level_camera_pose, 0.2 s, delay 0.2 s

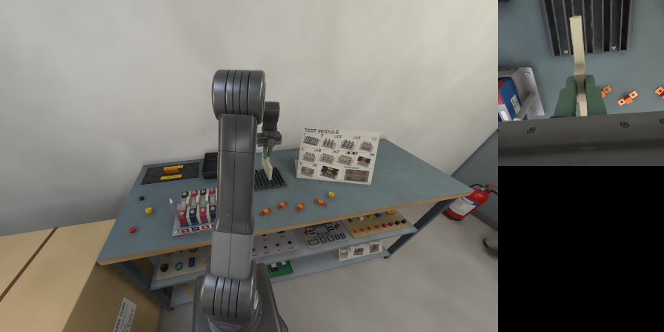R 90 468 678, 0 100 1, 98 0 20, 11. Base. Head -11 38. Camera 684, 0 62 79, 100 0 0
R522617420500600501598500520011 B500500500 E500500

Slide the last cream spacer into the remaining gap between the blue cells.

R501607401500600500598500520007
